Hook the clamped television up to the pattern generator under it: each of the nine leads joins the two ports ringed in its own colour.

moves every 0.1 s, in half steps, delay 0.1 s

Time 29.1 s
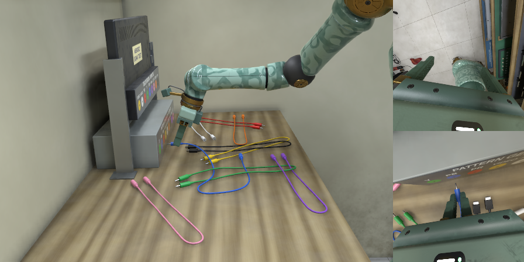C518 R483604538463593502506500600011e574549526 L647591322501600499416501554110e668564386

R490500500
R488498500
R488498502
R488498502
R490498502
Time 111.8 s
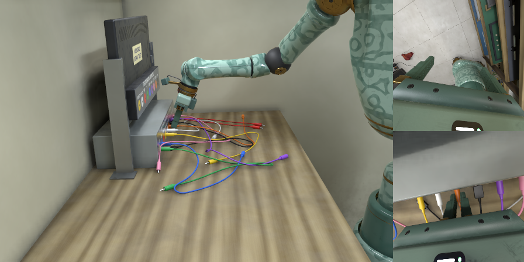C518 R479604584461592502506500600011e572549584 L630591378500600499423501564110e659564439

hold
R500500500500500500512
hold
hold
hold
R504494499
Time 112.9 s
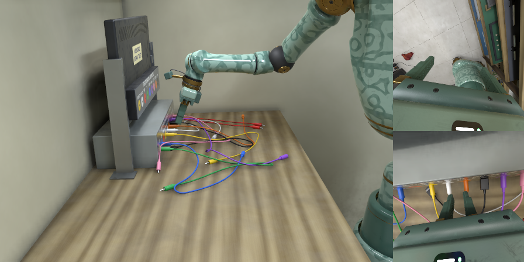C518 R485596574466594498487497599029e575547588 L630591378500600499423501564110e659564439

R515474396512436476500
R506480391514434477500
R502486392517434481500
R496490393519434483500e419464463
R495492395522434484500e418470449
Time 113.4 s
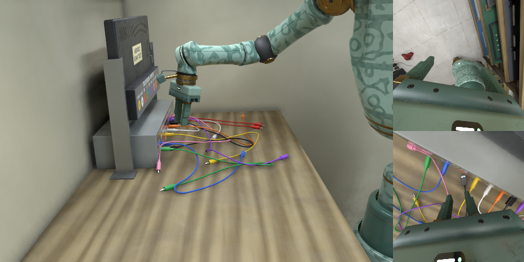C518 R487592549483599497439492578029e561539586 L630591378501600499423501564110e659564439

R489496398522434488500e424480436
R484500401523434492500e436498419
R476506403523436494500e449518403
R470512406524436498500
R457526414524438500500
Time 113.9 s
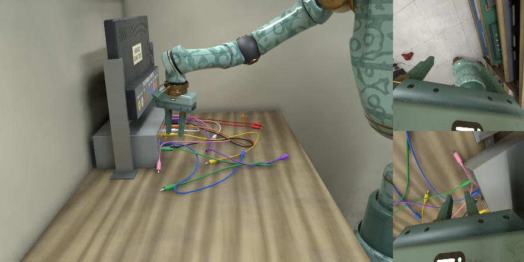C518 R482593520489599513403486522029e542538561 L630591378501600499424501564110e659564439

R450534429521446503500
R450538458513468504500
R461534484505488503500
R477522498
R492510501
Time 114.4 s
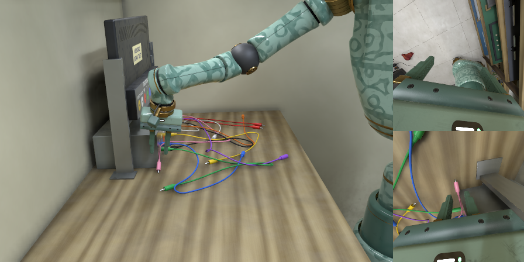C518 R472601510484597520401485495029e538541543 L630591378500600499423501564110e659564439

hold
hold
hold
hold
R502508502500500500497
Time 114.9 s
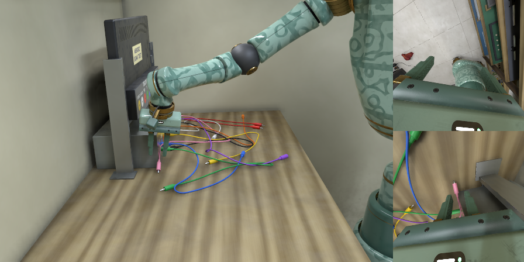C518 R471601510483597520401484495029e538541542 L630591378500600499423501564110e659564439

R502516502500500498500
R504522501
R504522501502502498500
R503526504
R499524506500500500500
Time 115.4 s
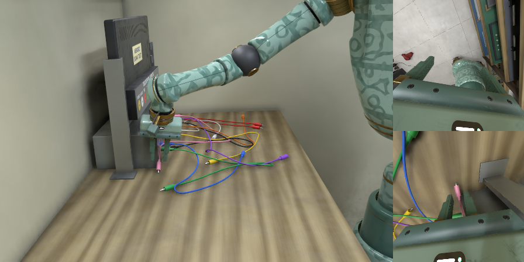C518 R472607510485597521401486496026e539542540 L630591378500600499423501564110e659564439

R497520507
R499516504
R498510502
R500504500
hold
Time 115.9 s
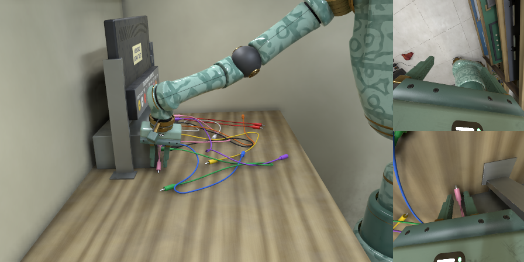C518 R471611511485597520401485496026e539542539 L630591378500600499423501564110e659564439

hold
R500500500500500500474
hold
hold
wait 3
R502482498
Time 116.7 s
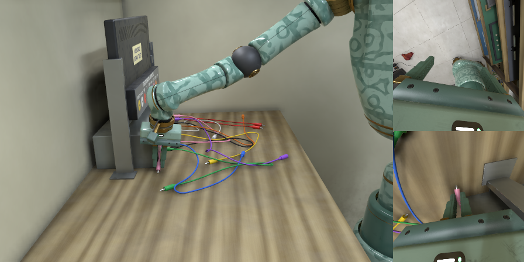C518 R471611511485597520401485496011e539542538 L630591378500600499423501564110e659564439

R503464495
R507444495
R509434494
R513428496
R516428499
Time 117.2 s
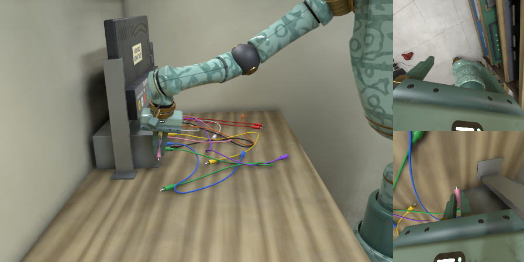C518 R473597510484597520401485496011e538540544 L630591378500600499423501564110e659564439

R521430507
R525434514
R530442519
R530454521
R521472515
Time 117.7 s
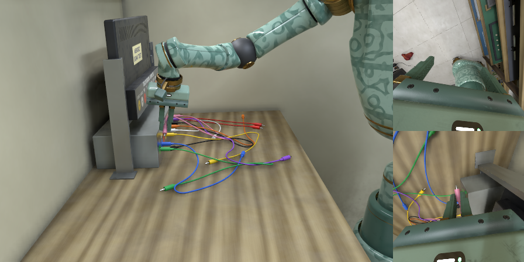C518 R478582513484597520401485496011e538537552 L630591378500600499423501564110e659564439

hold
hold
hold
R512496524498506500500
R524492549496514499500
